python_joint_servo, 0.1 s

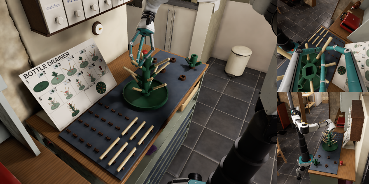R joints 96 74 -103 111 130 -56 36, 500 -219 256, 6 72 -69, 97 -20 -13, 19, tips 0 -11 199, 15 10 199, -16 10 199. Torso joints 531. Camera 333 480 723, 17 -73 -66, -97 -23 0
arm.servo_j([1.681, 1.297, -1.798, 1.943, 2.262, -0.979, 0.631])
arm.gripper.move(0.019)
arm.move_thumb(0.000, -0.011, 0.199)
arm.move_index(0.015, 0.010, 0.199)
arm.move_middle(-0.016, 0.010, 0.199)
torso.move(0.531)

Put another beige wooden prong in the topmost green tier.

arm.servo_j([1.669, 1.305, -1.800, 1.936, 2.263, -0.980, 0.609])
arm.gripper.move(0.004)
arm.move_thumb(0.000, -0.003, 0.196)
arm.move_index(0.015, 0.006, 0.198)
arm.move_middle(-0.016, 0.006, 0.199)
